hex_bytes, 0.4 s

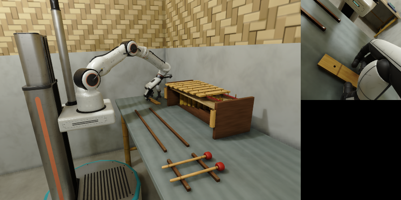R 4 424 1390, 0 100 0, -90 0 -44, 29, tips 23 31 155, 24 101 157, 9 62 105, -14 57 94, -30 55 85. Base. Camera 434, -1 29 96, 100 4 0

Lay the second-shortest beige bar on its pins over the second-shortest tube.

7F9803876800800800CA7800800800800800800800800800800800800800800800800800800
